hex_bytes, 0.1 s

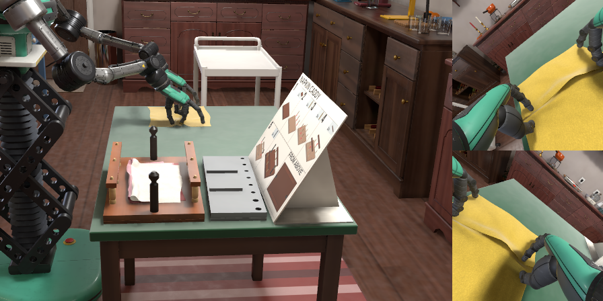R -146 630 2009, -3 100 4, 99 2 12, 54, tips 13 27 124, 21 59 126, 4 132 118, -10 38 59, -21 37 55. L -169 630 2203, -2 100 -5, -99 -3 -12, 53, tips 11 -27 124, 21 -59 126, 4 -131 118, -10 -38 58, -21 -37 55. Base. Camera 1406, 1 34 94, 100 -3 0

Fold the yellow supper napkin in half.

80080080080A80680275180080080080080080080080080080080080080080080080080A806800800800778800800800800800800800800800800800800800800800800800800
